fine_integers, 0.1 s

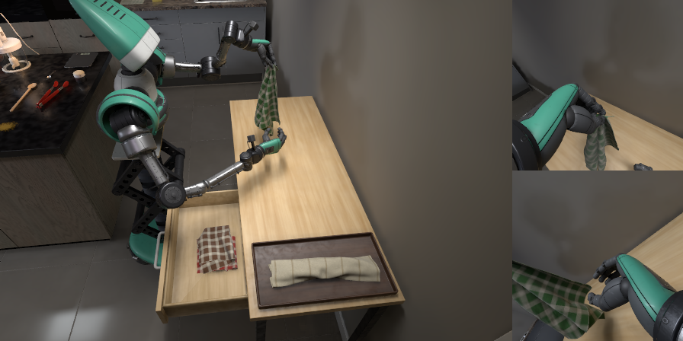R 568 -63 1031, 20 98 1, 98 -20 0, 30, tips 15 24 124, 21 69 126, 4 70 125, -13 70 122, -27 72 109. L 575 77 1273, 48 -32 -82, -65 -76 -8, 0, tips 15 -38 124, 23 -50 126, 3 -48 125, -13 -47 122, -28 -49 110. Base. Camera 354 -1139 1863, 9 71 -70, 99 -12 0
56767,-6278,103145,-13534,-11007,-13568,3017,1469,2412,12446,2082,6905,12554,381,6952,12496,-1256,6983,12187,-2741,7174,10949,57545,7732,127324,26788,-10262,8886,0,1491,-3820,12429,2279,-4990,12560,329,-4791,12496,-1287,-4672,12178,-2795,-4901,10951,0,0,0

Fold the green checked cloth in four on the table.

58497,-4819,102693,-13479,-11160,-13396,3014,1485,2405,12443,2079,6912,12552,383,6959,12492,-1254,6990,12184,-2738,7192,10950,57530,7740,127341,26780,-10263,8885,0,1806,-6334,11258,1888,-3416,11900,455,-4098,12105,-1286,-4662,12175,-2789,-4897,10951,-22,4,-4
